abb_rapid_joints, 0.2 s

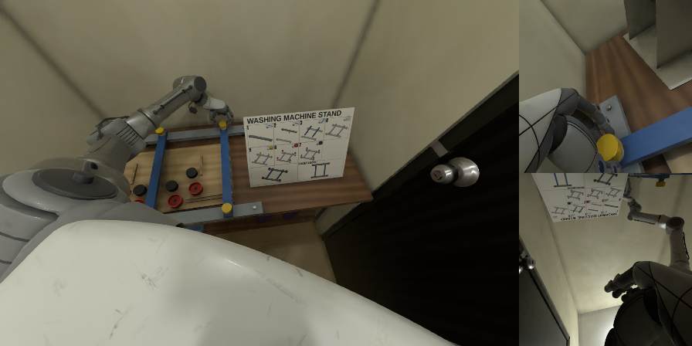R joints -58 13 -19 94 -10 101 -120, 81 -290 192, 44 -35 82, 51 85 9, 104, tips 9 -10 133, 25 112 135, 7 113 135, -11 113 131. L joints 32 51 -26 71 85 -62 -47, 674 450 81, -1 0 -100, -65 76 0, 32, tips 15 -26 134, 26 -74 135, 6 -75 135, -11 -44 63. Torso joints 854. Base. Camera 115 27 718, 49 20 -85, 38 -93 0
T_ROB_R: MoveAbsJ [-58.5,12.6,-18.5,93.7,-10.3,100.6,-120.2], vmax, fine, tool0;
T_ROB_R: g_MoveTo 103.7;
T_ROB_R: Set_thumb [8.7,-10.1,133.0];
T_ROB_R: Set_index [24.9,112.4,134.9];
T_ROB_R: Set_middle [6.5,112.8,135.3];
T_ROB_R: Set_ring [-11.4,113.2,131.3];
T_ROB_L: MoveAbsJ [32.0,51.5,-25.6,71.2,84.5,-62.3,-47.4], vmax, fine, tool0;
T_ROB_L: g_MoveTo 32.2;
T_ROB_L: Set_thumb [14.5,-26.1,134.1];
T_ROB_L: Set_index [26.1,-74.0,135.3];
T_ROB_L: Set_middle [5.8,-75.0,135.3];
T_ROB_L: Set_ring [-10.6,-43.9,63.2];
Set_torso [854.4];
Set_base [0.0,0.0,0.0];

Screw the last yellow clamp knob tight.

T_ROB_R: MoveAbsJ [-58.5,12.6,-18.5,93.7,-10.3,100.8,-120.2], vmax, fine, tool0;
T_ROB_R: Set_thumb [8.8,-9.9,133.1];
T_ROB_R: Set_index [24.9,112.2,134.9];
T_ROB_R: Set_middle [6.5,112.7,135.4];
T_ROB_R: Set_ring [-11.4,113.0,131.4];
T_ROB_L: MoveAbsJ [25.2,50.9,-23.8,82.2,64.8,-54.8,-15.5], vmax, fine, tool0;
T_ROB_L: g_MoveTo 33.4;
T_ROB_L: Set_thumb [14.5,-25.0,134.1];
T_ROB_L: Set_index [26.1,-76.6,135.3];
T_ROB_L: Set_middle [5.8,-77.4,135.3];
T_ROB_L: Set_ring [-10.6,-44.7,62.7];
